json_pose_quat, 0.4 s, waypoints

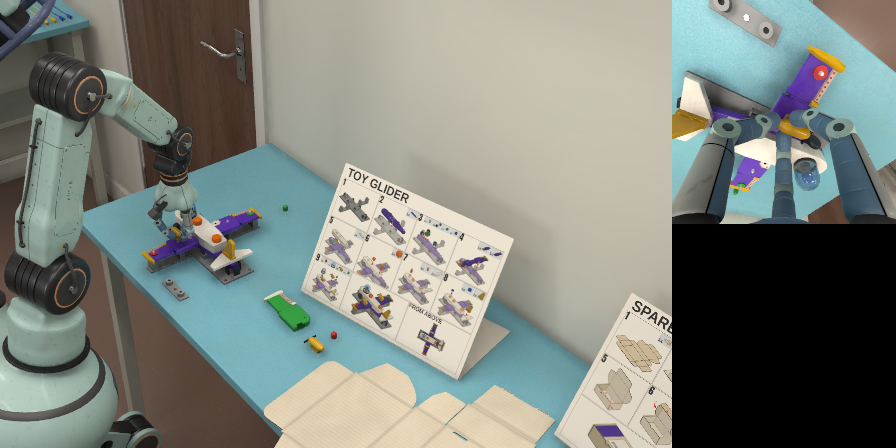R 309 133 78, 1 5 -100, -1 100 5, 13, tips 0 -13 145, 14 7 146, -13 7 147. Base. Camera -445 -1431 1300, 50 65 -57, 80 -61 0
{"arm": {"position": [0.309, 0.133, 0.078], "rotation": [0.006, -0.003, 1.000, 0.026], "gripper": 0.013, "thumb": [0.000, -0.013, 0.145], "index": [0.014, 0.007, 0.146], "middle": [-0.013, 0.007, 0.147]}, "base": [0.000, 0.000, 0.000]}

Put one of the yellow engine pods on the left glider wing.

{"arm": {"position": [0.309, 0.131, 0.067], "rotation": [0.013, -0.004, 0.999, 0.043], "gripper": 0.000, "thumb": [0.000, -0.004, 0.141], "index": [-0.001, 0.001, 0.138], "middle": [0.004, 0.002, 0.138]}}
